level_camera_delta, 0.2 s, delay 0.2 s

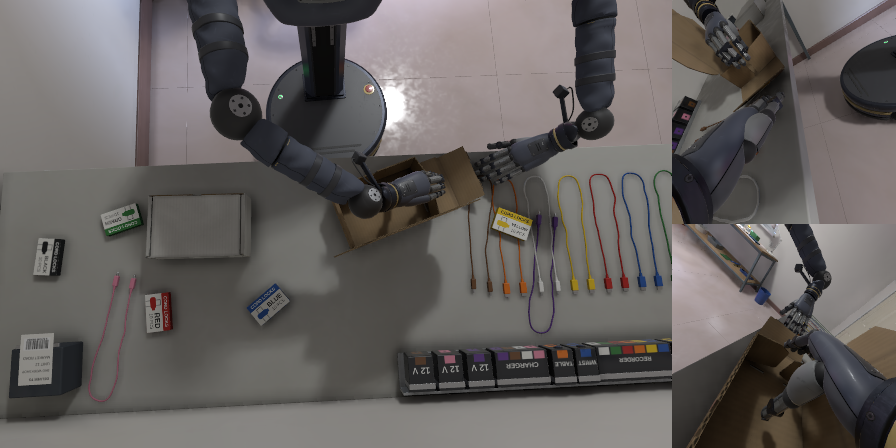R 214 926 229, 29 95 12, 89 -31 34, 96, tips 15 -12 123, 21 104 125, 4 106 126, -12 107 122, -28 103 103. L 485 978 320, 0 100 1, 94 0 34, 29, tips 56 -104 74, 26 -143 97, 4 -153 102, -18 -145 98, -40 -123 85. Base. Camera 1778, 1 99 14, 100 -1 0

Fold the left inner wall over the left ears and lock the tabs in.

R474529490500499500500t500500500i501502500m500500500r500500500l500502500 L462502501500497500499t500500500i500500500m500500500r500500500l500500500 B500500500
